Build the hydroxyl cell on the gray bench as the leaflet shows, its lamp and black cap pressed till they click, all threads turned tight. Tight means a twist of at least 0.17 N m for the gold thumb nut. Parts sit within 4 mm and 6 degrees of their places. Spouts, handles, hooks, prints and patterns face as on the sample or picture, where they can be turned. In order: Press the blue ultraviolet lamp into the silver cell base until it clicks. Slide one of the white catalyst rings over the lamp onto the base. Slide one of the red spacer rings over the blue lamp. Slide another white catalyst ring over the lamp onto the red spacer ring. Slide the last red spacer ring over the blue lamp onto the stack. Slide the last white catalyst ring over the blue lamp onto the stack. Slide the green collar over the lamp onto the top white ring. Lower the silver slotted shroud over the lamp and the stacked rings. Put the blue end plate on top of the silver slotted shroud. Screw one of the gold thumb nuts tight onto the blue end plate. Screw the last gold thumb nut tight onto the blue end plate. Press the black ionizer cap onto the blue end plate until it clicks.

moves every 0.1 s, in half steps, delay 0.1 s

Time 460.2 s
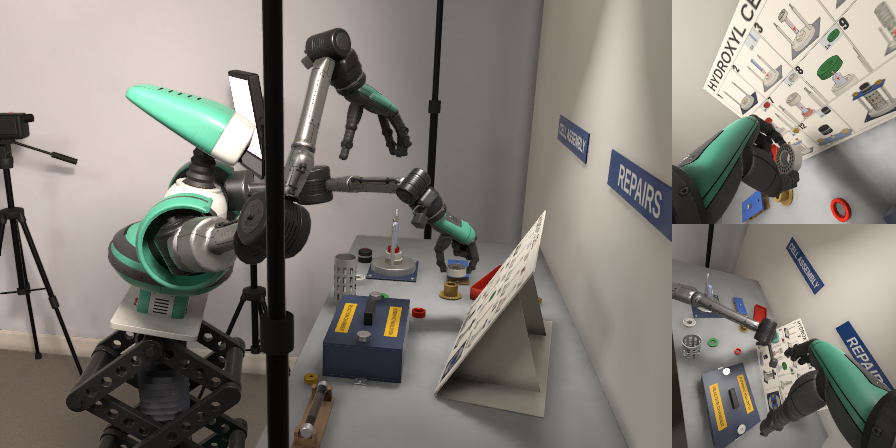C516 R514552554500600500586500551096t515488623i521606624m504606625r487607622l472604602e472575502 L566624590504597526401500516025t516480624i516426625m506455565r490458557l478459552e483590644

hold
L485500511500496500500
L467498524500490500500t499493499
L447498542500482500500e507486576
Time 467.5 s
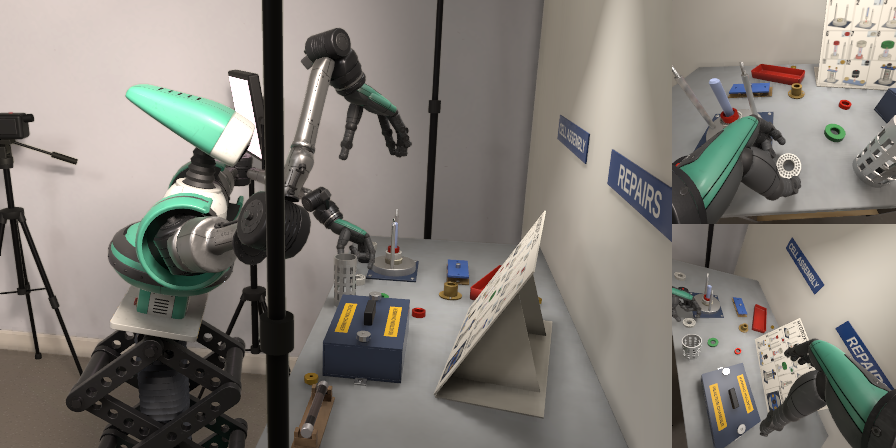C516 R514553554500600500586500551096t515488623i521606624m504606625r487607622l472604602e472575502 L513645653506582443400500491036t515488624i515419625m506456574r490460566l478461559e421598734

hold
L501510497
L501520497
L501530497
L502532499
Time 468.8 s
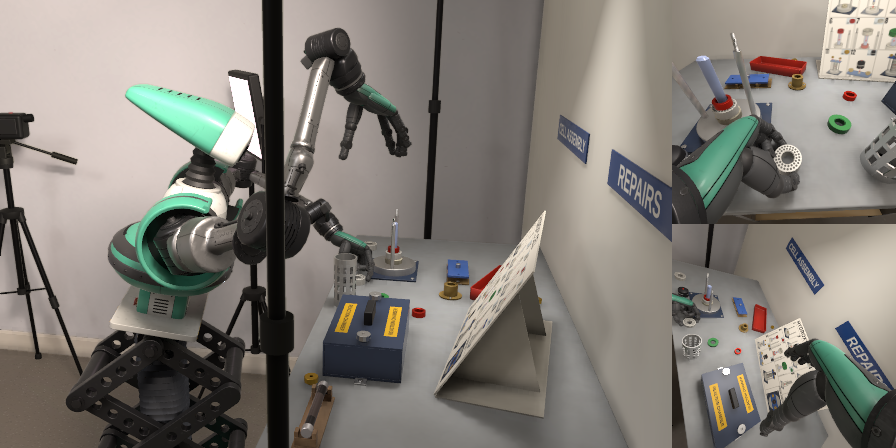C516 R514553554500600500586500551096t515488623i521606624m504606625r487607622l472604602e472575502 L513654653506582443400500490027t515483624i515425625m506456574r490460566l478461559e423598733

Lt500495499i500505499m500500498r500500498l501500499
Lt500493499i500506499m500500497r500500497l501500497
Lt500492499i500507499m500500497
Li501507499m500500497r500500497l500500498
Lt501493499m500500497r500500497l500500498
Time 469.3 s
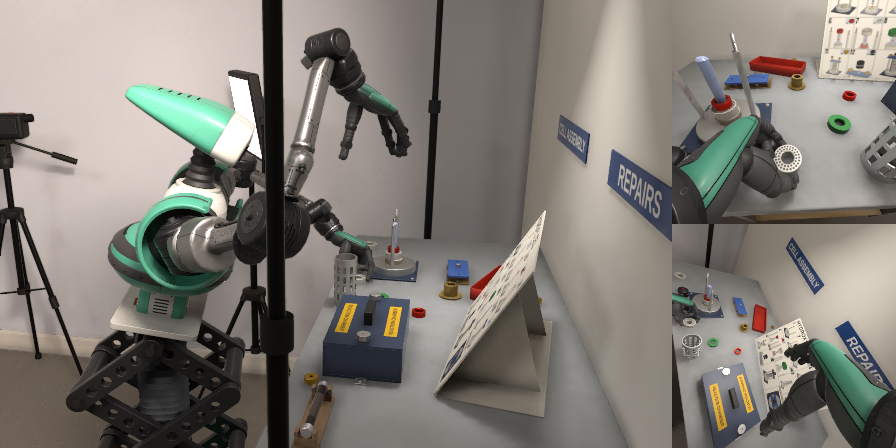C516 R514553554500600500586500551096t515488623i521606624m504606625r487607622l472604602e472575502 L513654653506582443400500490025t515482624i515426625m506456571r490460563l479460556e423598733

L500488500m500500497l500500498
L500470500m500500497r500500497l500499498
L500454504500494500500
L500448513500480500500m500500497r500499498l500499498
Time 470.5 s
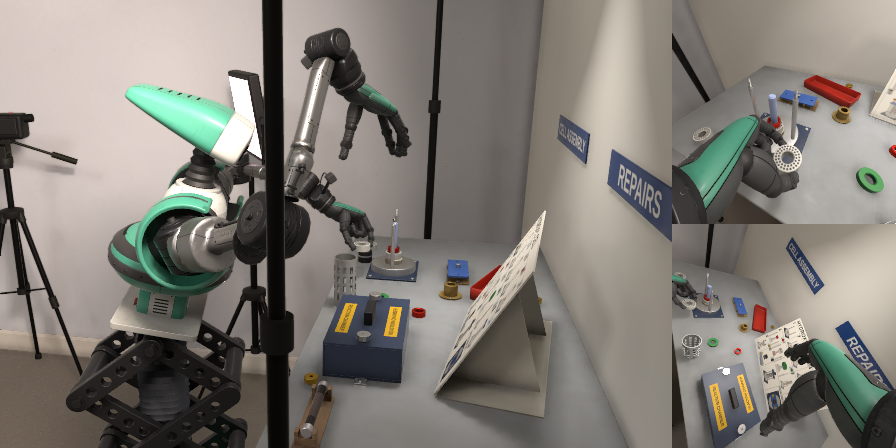C516 R514553554500600500586500551096t515488623i521606624m504606625r487607622l472604602e472575502 L516632665535582454420500440026t515481624i515426625m506455564r490459558l478459552e420596734

L504462527503458501500e527472492
L506462528503458501500e533466491
L506462528500458500500
L506464528500458500500
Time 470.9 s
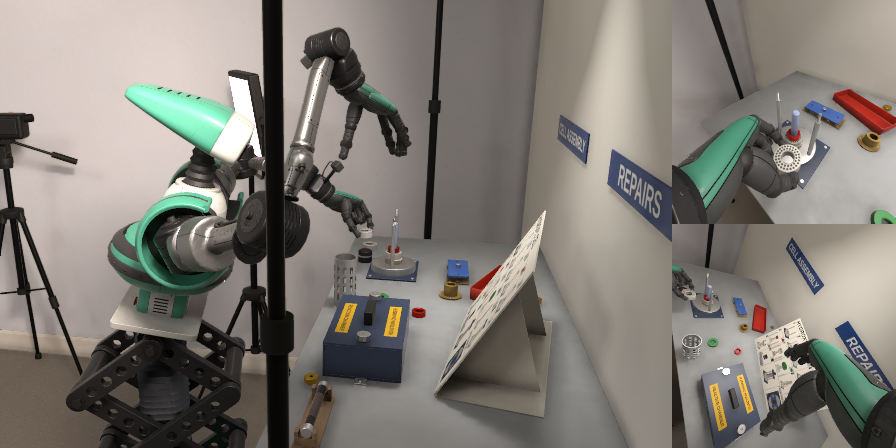C516 R514553554500600500586500551096t515488623i521606624m504606625r487607622l472604602e472575502 L517625670545582465438500421026t515481624i515426625m506455564r490459558l478459552e424592733

L506462526502460499500
L506462526503460501500
L509464524501458502500
L516464525500458500500
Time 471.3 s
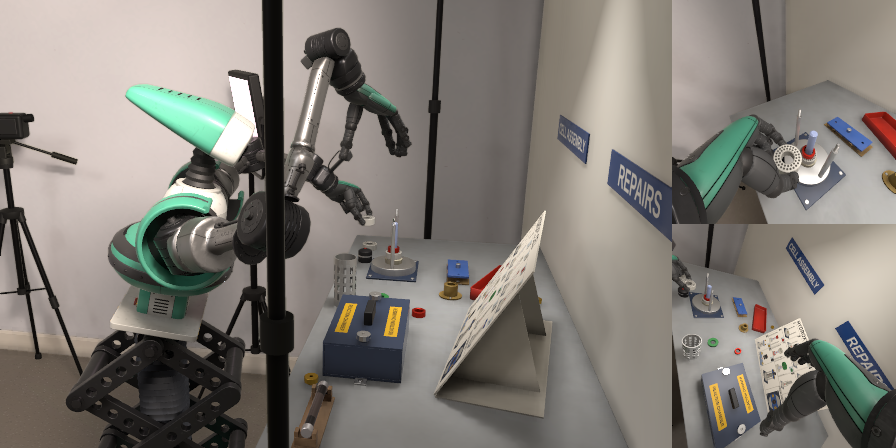C516 R514552554500600500586500551096t515488623i521606624m504606625r487607622l472604602e472575502 L519617677554582481467500406026t515481624i515426625m506455564r490459558l478459552e434584729

L525472519500466500500e542464476
L533486509500480500500e537470476
L529496502500490500500
L515502499
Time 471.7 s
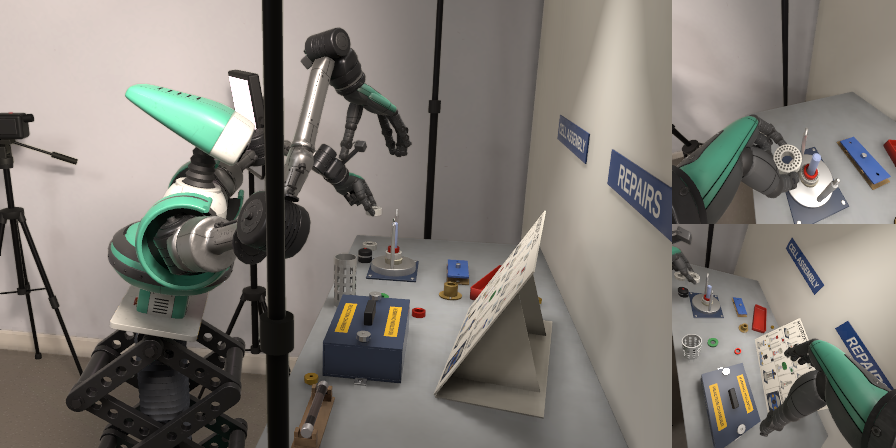C516 R514553554500600500586500551096t515488623i521606624m504606625r487607622l472604602e472575502 L525614679556582490483500401026t515481624i515426625m506455564r490459558l478459552e441579725

L504498500
hold
hold
hold
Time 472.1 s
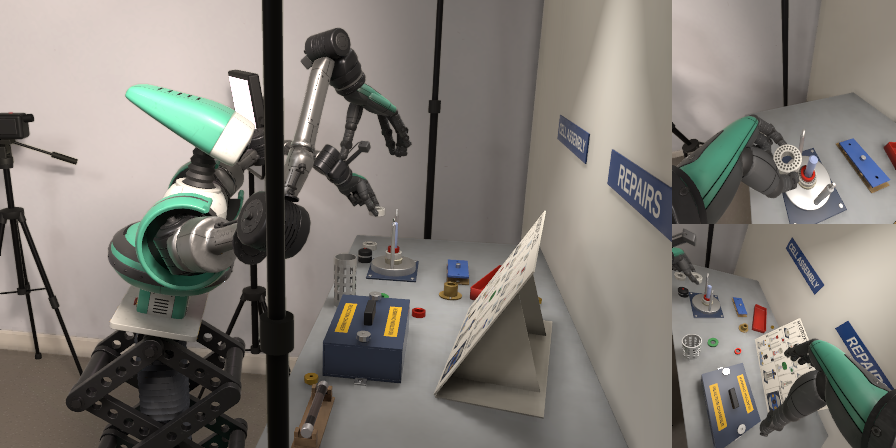C516 R514553554500600500586500551096t515488623i521606624m504606625r487607622l472604602e472575502 L525614679557582490483500401026t515481624i515426625m506455564r490459558l478459552e441579725

hold
L514502498
L533506495501500502500
L551510491
L558512488
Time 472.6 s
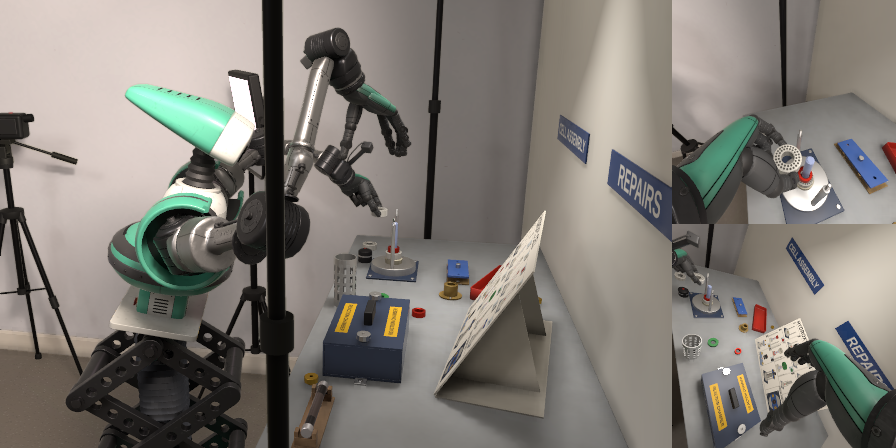C516 R514552554500600500586500551096t515488623i521606624m504606625r487607622l472604602e472575502 L528614679556582490483500401026t515481624i515426625m506455564r490459558l478459552e444578723

L549518491
L531524495500500500500
L513530499
L502534499e505504497
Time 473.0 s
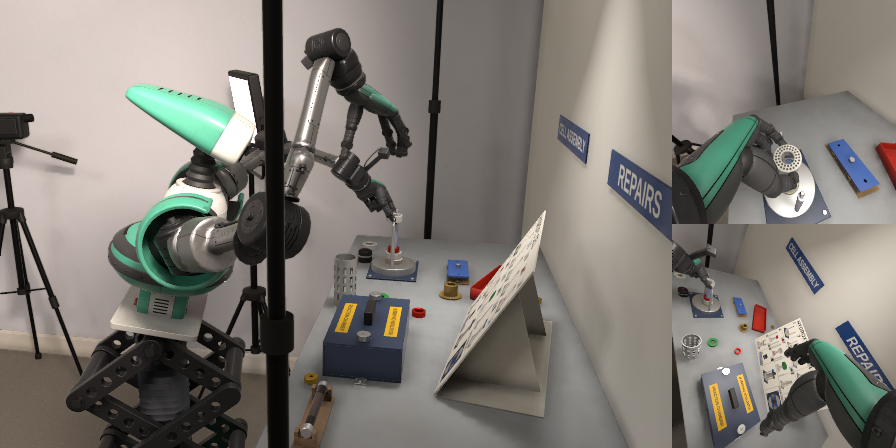C516 R514553554500600500586500551096t515488623i521606624m504606625r487607622l472604602e472575502 L538618677555583490484500401026t515481624i515426625m506455564r490459558l478459552e451578719

L498544501
L498550501
L498554501
L498550501
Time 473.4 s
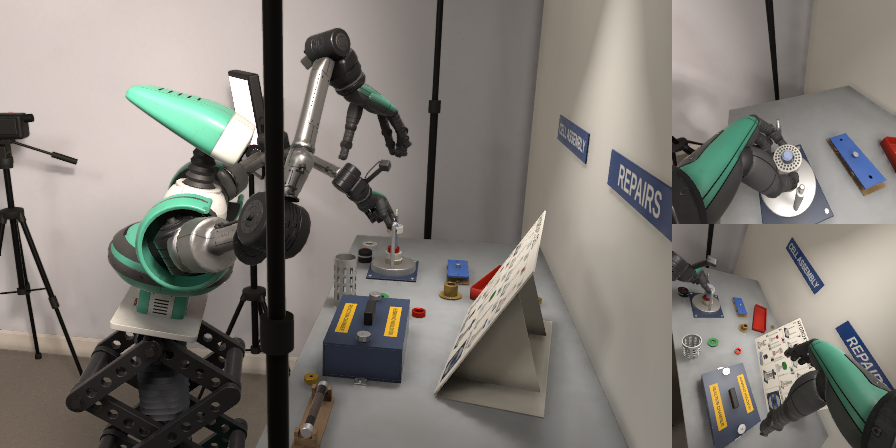C516 R514553554500600500586500551096t515488623i521606624m504606625r487607622l472604602e472575502 L539628677556583490484500401026t515481624i515426625m506455564r490459558l478459552e452581719

L498540501
L497530499
L499516498
hold
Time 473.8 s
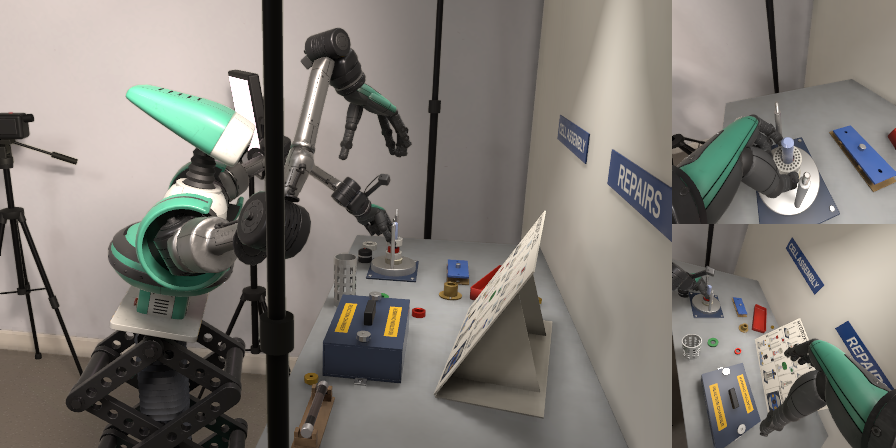C516 R514553554500600500586500551096t515488623i521606624m504606625r487607622l472604602e472575503 L538635677556583490484500401026t515481624i515426625m506455564r490459558l478459552e453584720

hold
hold
Lt501497500i500504500
L500498500500498500500t500499500i500501500
Lt500501500i500499500
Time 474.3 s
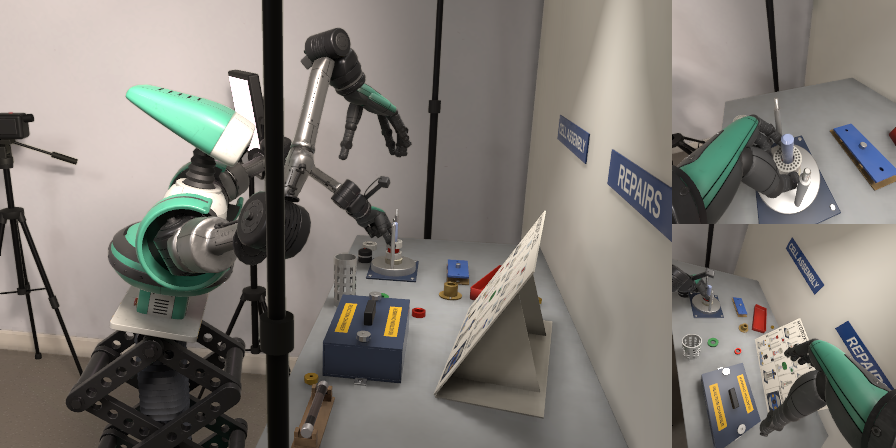C516 R514553554500600500586500551096t515488623i521606624m504606625r487607622l472604602e472575503 L538636677556583490484500401026t515482624i515426626m506455564r490459558l478459552e453584720

L496498502500502500500t500502500i500498500
L482492504t500502500i500498500e482490508
L465482505t500499500i500501500e472490515
L445472499500502500500i500501500m500500502r500500501l500500501
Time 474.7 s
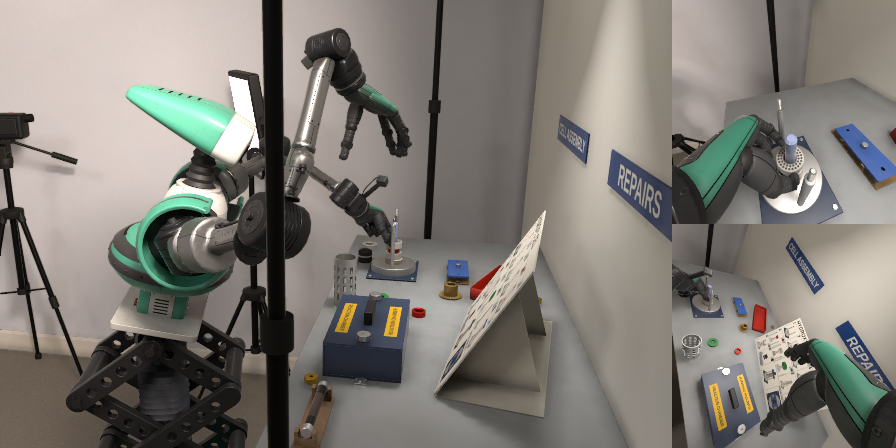C516 R514553554500600500586500551096t515488623i521606624m504606625r487607622l472604602e472575502 L535634678556582490483500401029t515484624i515424626m506455564r490459558l478459552e451583721

L435470488500508500500m500501505r500500503
L445476457500520500500m500500506r500500504l501503503
L460486424500532500500m500500506r500500504l501503504
L474496402500540500500i500499500m500500505r499499503e515486489
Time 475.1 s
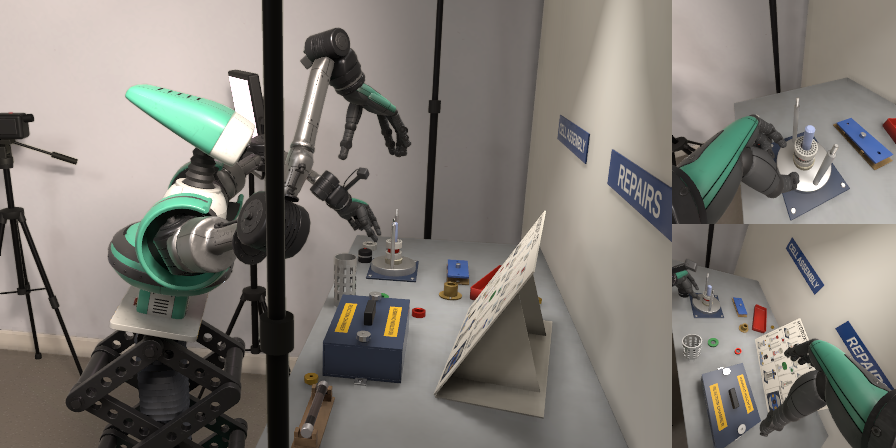C516 R514552555500600500586500551096t515488623i521606624m504606625r487607622l472604602e472575502 L525630672555582485474500403027t515482624i515425626m506456569r490459561l479461555e445583724

L480500397500542500500r500500502e523482483
L488500399498542501500r500500502l500500501e528482476
L498500402498542501500m500500501l500500501
L513500406498542501500
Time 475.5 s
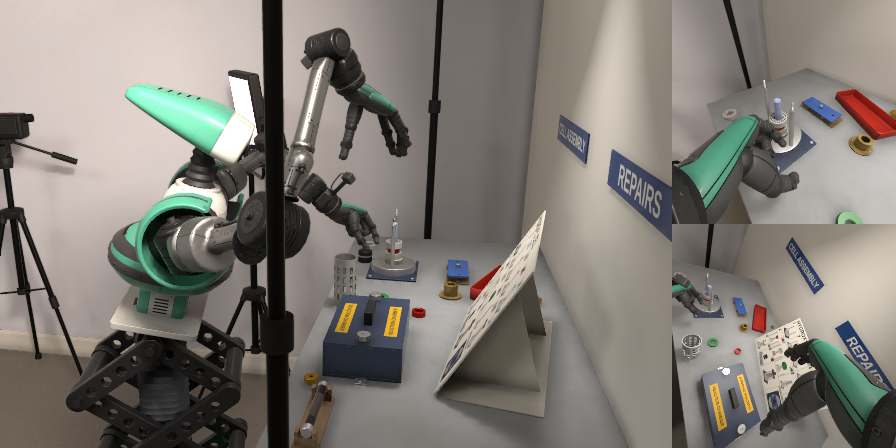C516 R514553554500600500586500551096t515488623i521606624m504606625r487607622l472604602e472575502 L521630649547582469445500417027t515482624i515424626m506456574r490459564l479462557e451580720

L527500408500542500500r500501501l500499501
L542500410500542500500e541492465
L551500412499542498500r500501501l500499501e540492463
L559500415497542499500l500500501e542498458
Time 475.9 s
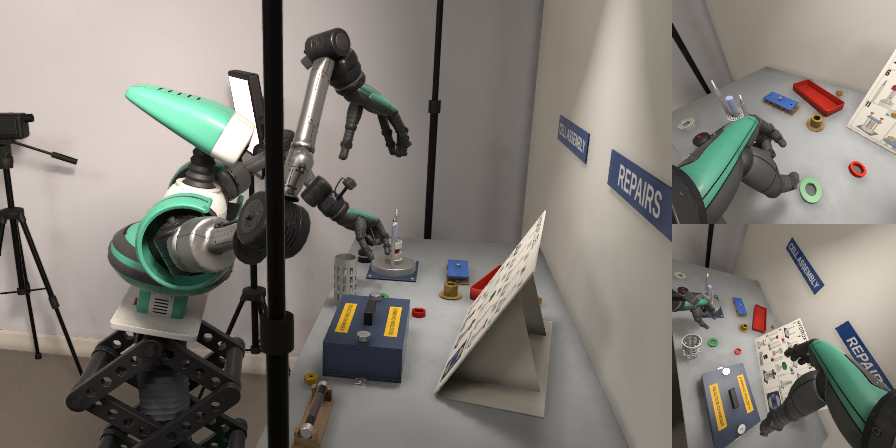C516 R514553554500600500586500551096t515488623i521606624m504606625r487607622l472604602e472575502 L528630630536583457423500436027t515482624i515424626m506456574r490460566l478461559e460578712

L566500414497542499500e544504457
L568500415497542499500e546506452
L567502416499540498500
L565506421499540498500
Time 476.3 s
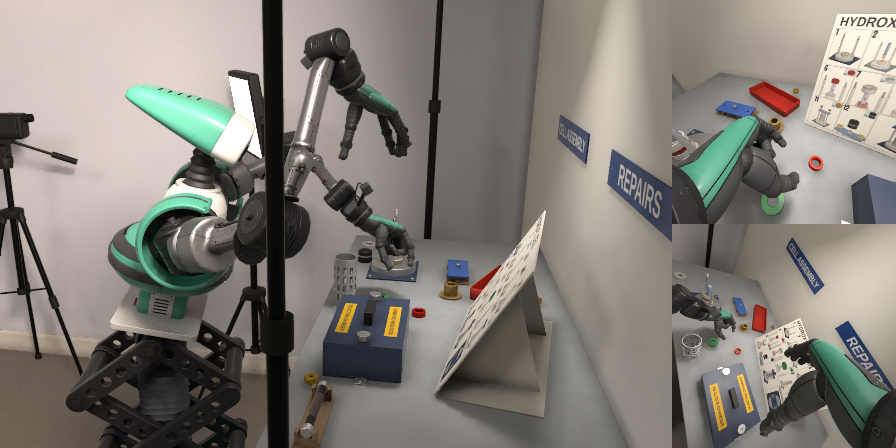C516 R514552554500600500586500551096t515488623i521606624m504606625r487607622l472604602e472575502 L540630612522582448408500461027t515482624i515424626m506456574r490460566l478461559e469579703

L557516429499540498500
L541544455497538499500e527528472
L521568479497532499500
L508570498499520498500
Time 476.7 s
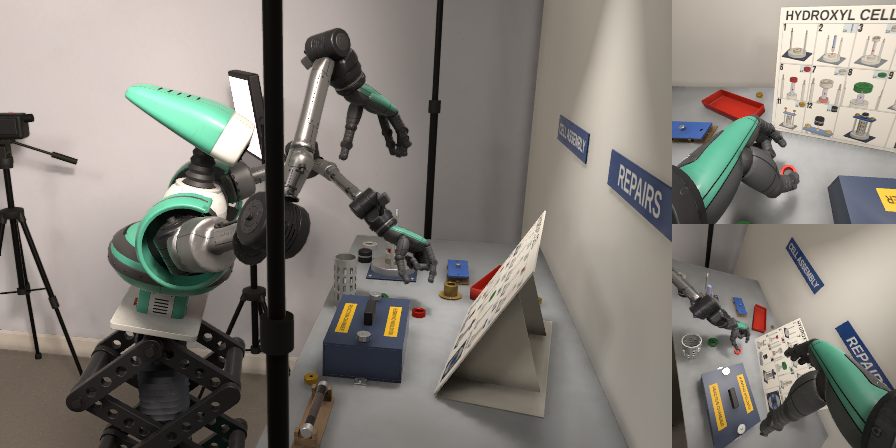C516 R514553554500600500586500551096t515488623i521606624m504606625r487607622l472604602e472575502 L547638601507582443401499486027t515482624i515424626m506456574r490460566l478461559e475584696

L504552503499510498500
L501528502
hold
L500500500
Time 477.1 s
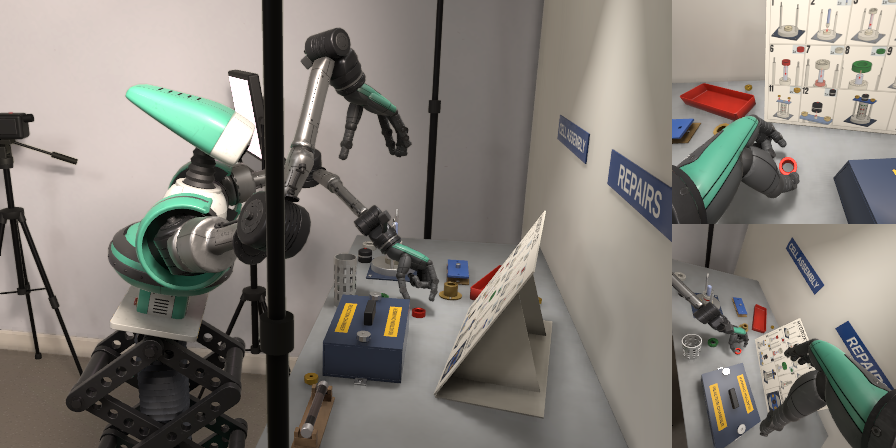C516 R514553554500600500586500551096t515488623i521606624m504606625r487607622l472604602e472575502 L548646601505582443400500491027t515482624i515424626m506456574r490460566l478461559e476589696

hold
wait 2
L500510500
L502520499
L502530499
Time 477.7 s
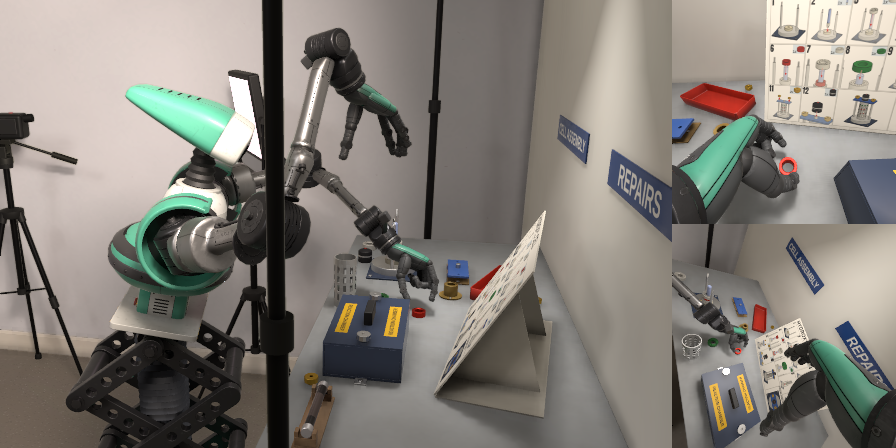C516 R514553554500600500586500551096t515488623i521606624m504606625r487607622l472604602e472575502 L548646601506582443400500490027t515482624i515424626m506456574r490460566l478461559e476589696

L500532500
L500530500e503508496
L500524500t500498500i500503500e503506496
L500512500t500496500i500505500
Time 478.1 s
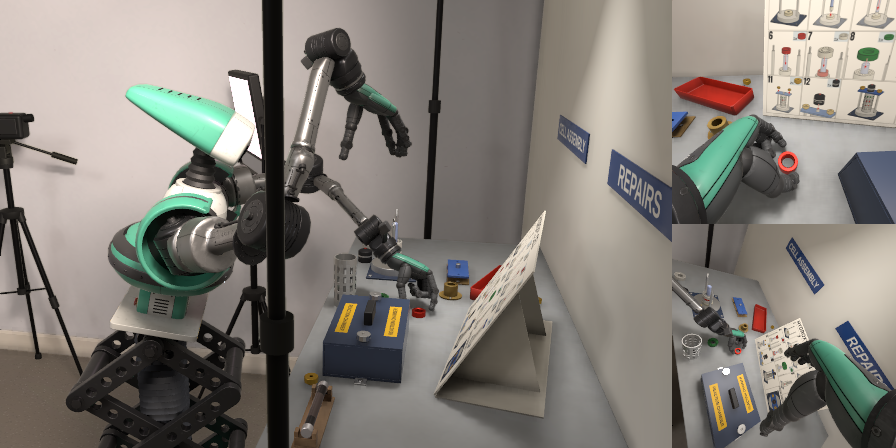C516 R514553554500600500586500551096t515488623i521606624m504606625r487607622l472604602e472575502 L548653601505582443400500491027t515482624i515424626m506456574r490460566l478461559e477592695

L498506501500498500500t500496500i500505500
Lt500496500i500505500
L500500500500500500500t500496500i500506500
hold
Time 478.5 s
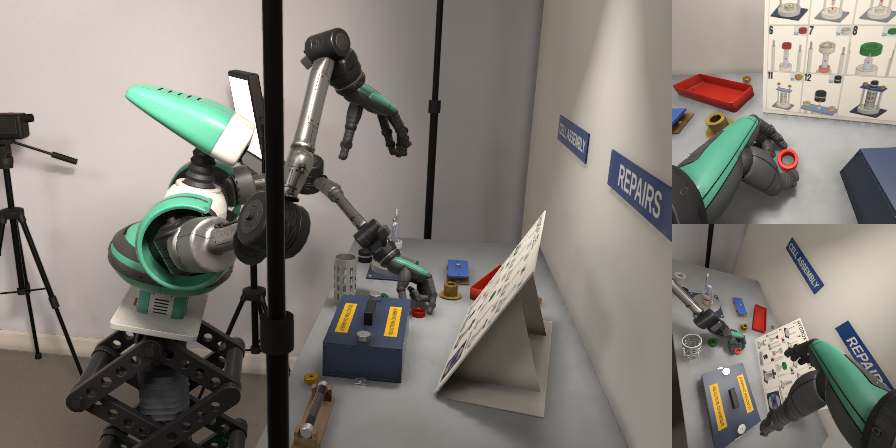C516 R514553554500600500586500551096t515488623i521606624m504606625r487607622l472604602e472575502 L548654601506582443401500490020t516478624i516429626m506456574r490460566l478461559e477593695

Lt499496500i499506500
Lt500499500i500503499
Lt500495499i500507498m500500499r500500499l501499499
Lt500493499i501508498m500500497r500500497l501499497
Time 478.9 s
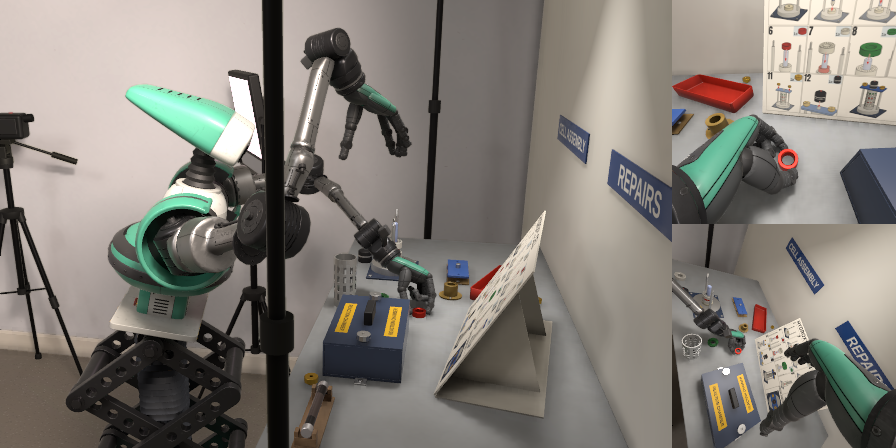C516 R514553554500600500586500551096t515488623i521606624m504606625r487607622l472604602e472575502 L548654601506582443400500490017t516477624i515433625m506456574r490460566l479461559e477593695

Lt500494499i501505499
Lt500496499m500500497r500500497l500500498
L500490500i500504499m500500497r500500497l500499498
L500474500m500500497r500499498
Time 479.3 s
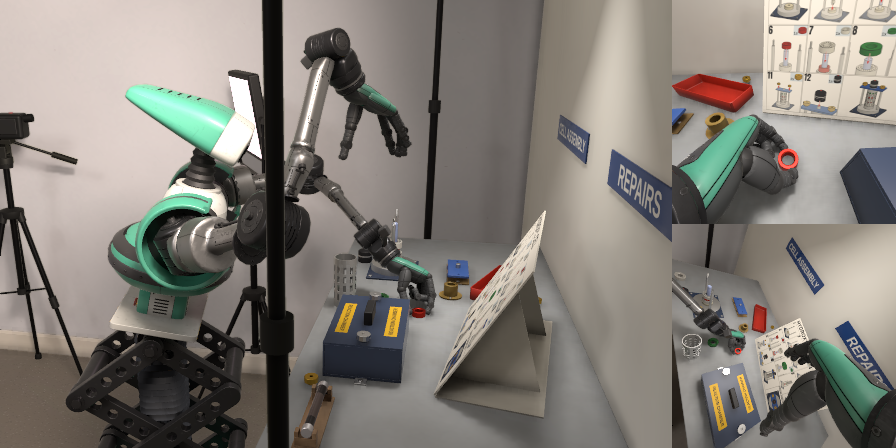C516 R514553554500600500586500551096t515488623i521606624m504606625r487607622l472604602e472575502 L548654601506582443400500490017t516476624i516433625m506456570r490460562l479461556e477593695

L500450500500496500500t500495499
L498428501500486500500
L498418510500476500500e491456500
L500424524500468500500
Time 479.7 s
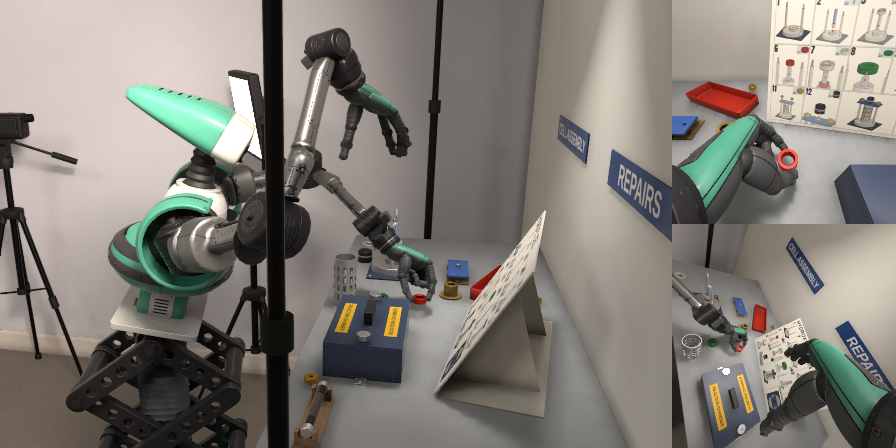C516 R514553554500600500586500551096t515488623i521606624m504606625r487607622l472604602e472575502 L548641601511582443402500481017t516477624i515433625m506456568r490459561l479459555e475587696

L502436546500464500500
L504448565500462500500t500494499i501505499
L505452577502460499500i501506499m500500499r499499499e476474524
L507456581503460501500t500493499i501507499r499499498l500500499e476472524
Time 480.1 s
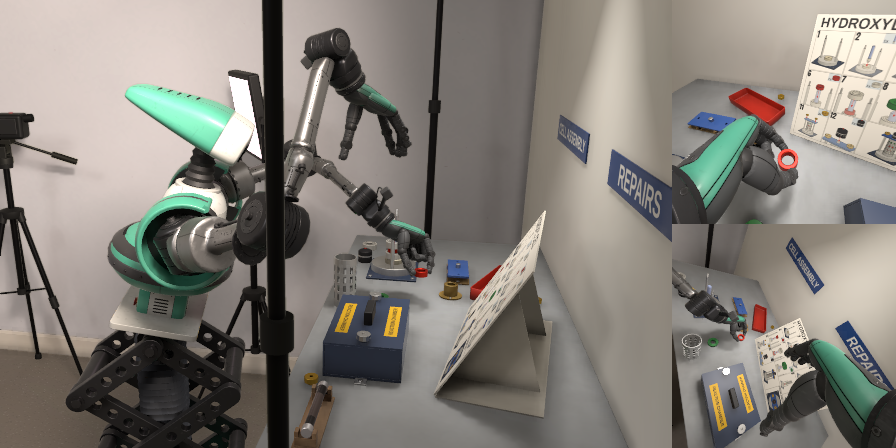C516 R514553554500600500586500551096t515488623i521606624m504606625r487607622l472604602e472575502 L550630613525582448410500456017t515476624i515433625m506456568r490459561l479459555e471581700

L506456579501462502500t500492499m500500498l500500498e476476520
L506458579500462500500m500500498r500499498e479480516
L506456579500462500500r500499498e479482516
L507458581500460500500i501508498l500499499e482484513
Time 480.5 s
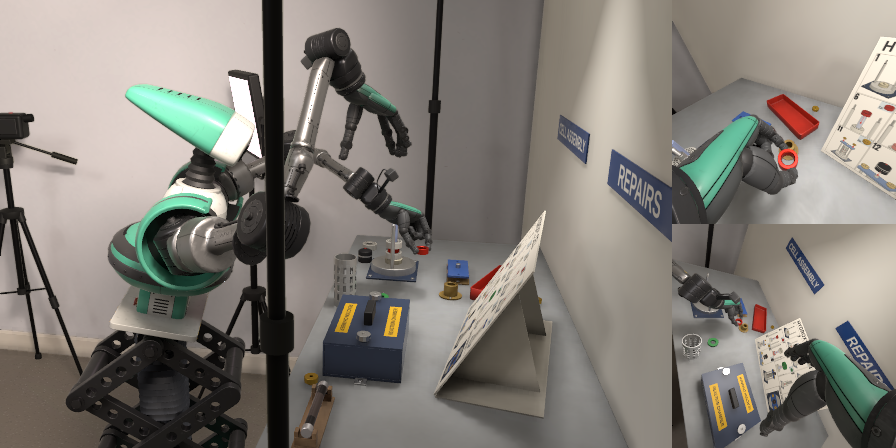C516 R514553554500600500586500551096t515488623i521606624m504606625r487607622l472604602e472575502 L551622628537582455423500437016t515476624i515433626m506456566r490458559l478459553e468577703

L507462581500460500500e483482510
L508468583502460499500
L508476583503462501500
L507484585501462502500
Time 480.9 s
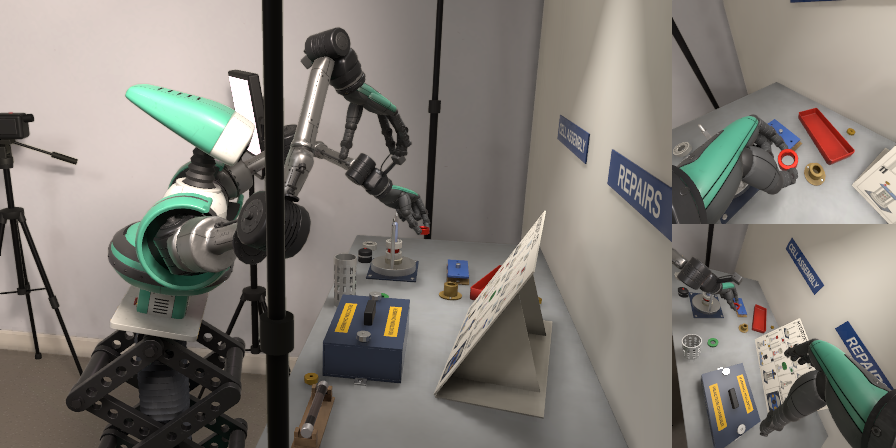C516 R514552554500600500586500551096t515488623i521606624m504606625r487607622l472604602e472575502 L553615645548582467443500418016t515476625i515433626m506456565r490457558l478458552e464574706

L509488586500462500500t500494499i501506499m500499499
L509494586500460500500t500495499e492496506
L505498586502460499500i500505499m500500501r500501501l501501501e492496506
L497500583502464499500t500496499i500505499m500501502r500501502l501501502e489498510
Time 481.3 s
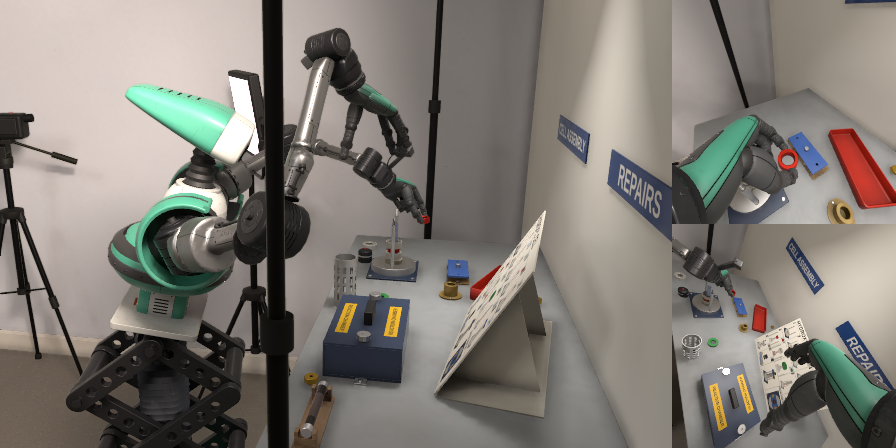C516 R514553554500600500586500551096t515488623i521606624m504606625r487607622l472604602e472575502 L556613663554582481467499406017t515476625i515433626m506455565r490457558l478458552e462574708

L486500569502472499500m500501503
L474504539501484502500t500495499
L475504516
L484502503
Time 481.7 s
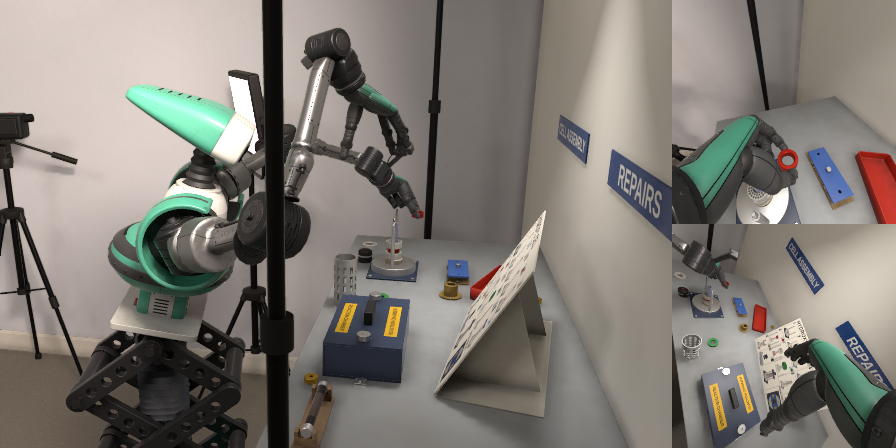C516 R514553554500600500586500551096t515488623i521606624m504606625r487607622l472604602e472575502 L552614675556582490483500401017t515477624i515433626m506456567r490458560l479459554e459575712

L496500500500500500500
hold
hold
hold
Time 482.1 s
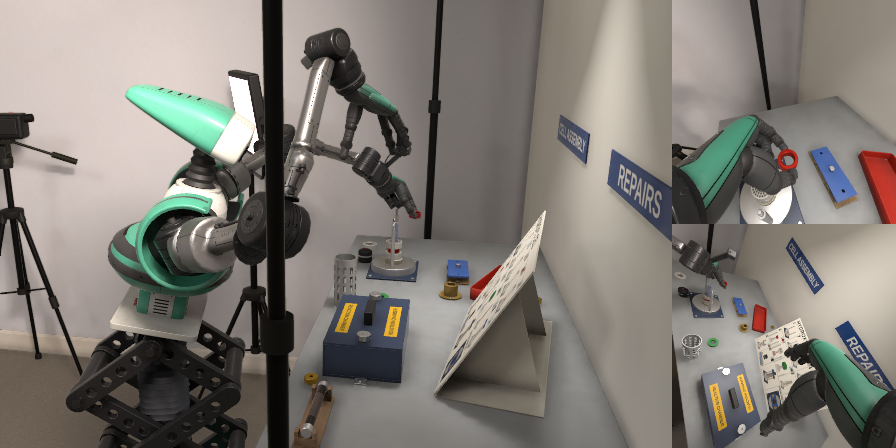C516 R514553554500600500586500551096t515488623i521606624m504606625r487607622l472604602e472575502 L552614675556582490483500401017t515477624i515433626m506456567r490458560l479459554e458575712

hold
L481502502
L463506506
L445510510
L439512511498500501500e462506531
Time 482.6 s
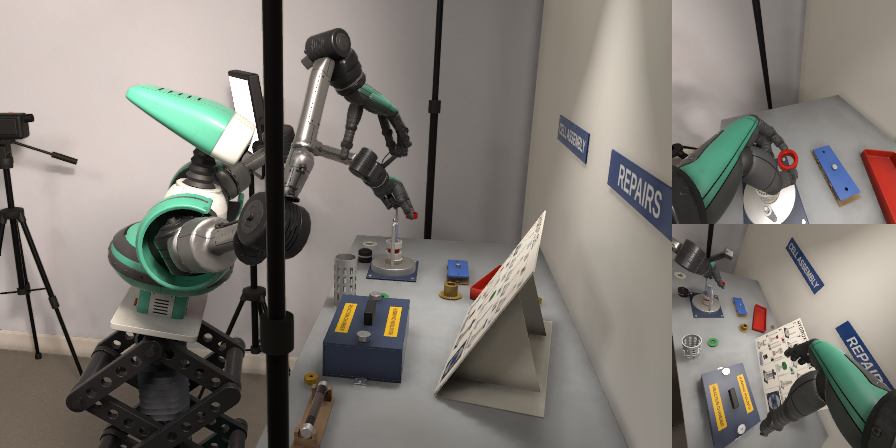C516 R514553554500600500586500551096t515488623i521606624m504606625r487607622l472604602e472575502 L547615676556582490483500401017t515477624i515433626m506456567r490458560l479459554e455576716

L451520509
L471528505
L489538501
L498540501
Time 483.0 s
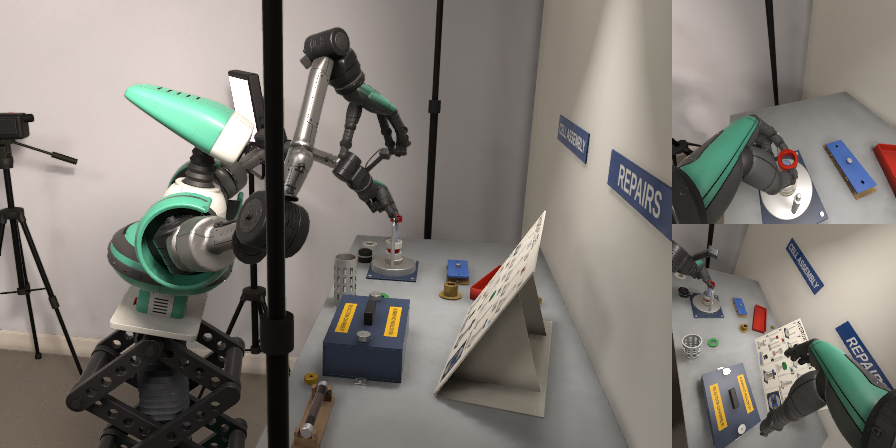C516 R514552554500600500586500551096t515488623i521606624m504606625r487607622l472604602e472575502 L538619677556582490483499401017t515477624i515433626m506456567r490458560l479459554e451578719

L500546500
L500550500
L500542500e504508500
L500532500
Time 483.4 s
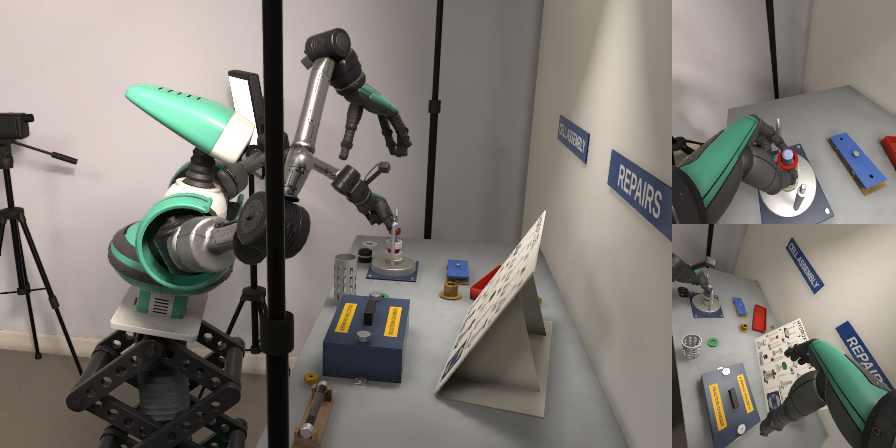C516 R514553554500600500586500551096t515488623i521606624m504606625r487607622l472604602e472575502 L539629677556582490483499401017t515477624i515433626m506456567r490458560l479459554e452581720

L499516498
hold
hold
hold
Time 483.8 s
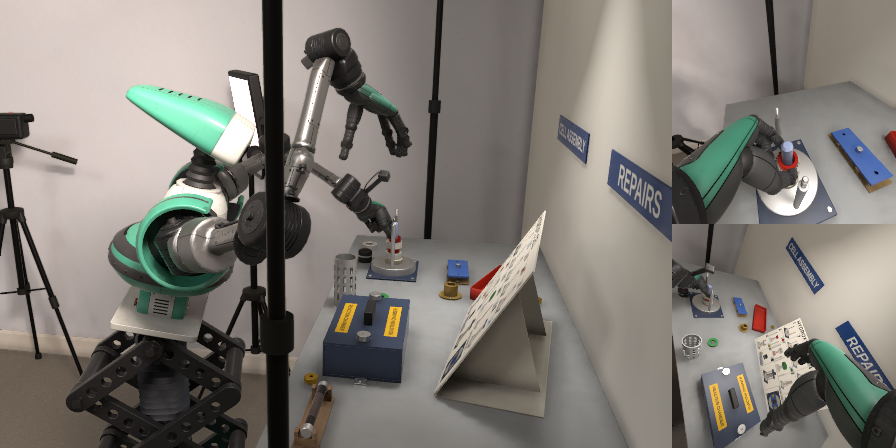C516 R514553554500600500586500551096t515488623i521606624m504606625r487607622l472604602e472575503 L539632677556582490483499401017t515477624i515433626m506456567r490458560l479459554e452581719

L498500501500498500500t500497500i500502500
Lt501500500i500500501
L500498500t500501500i500499500
L498498501500502500500t500502500i500499500
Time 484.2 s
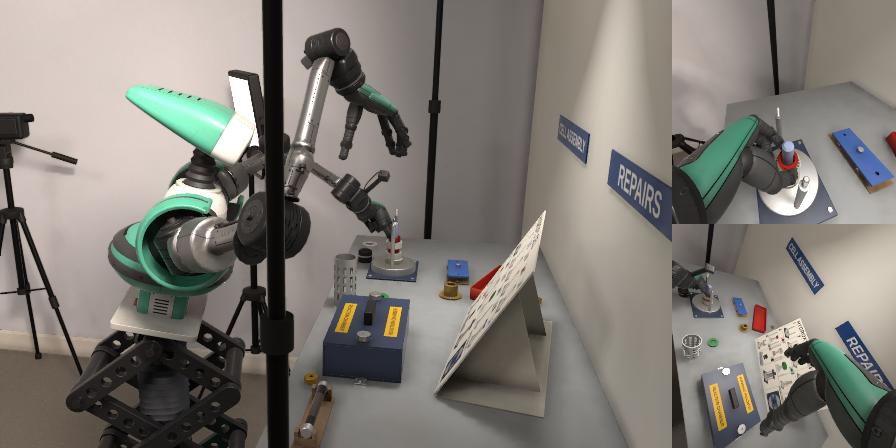C516 R514553554500600500586500551096t515488623i521606624m504606625r487607622l472604602e472575503 L538632677556582490484499401018t515477625i515431627m506456567r490458560l479459554e452581719

L484490503t500503500i500498499
L466482507t500499500i500501500
L448474516t500504500i500495500m500500502r500500502l500500502
L439476531t500509500i500490500m500501503r500502503
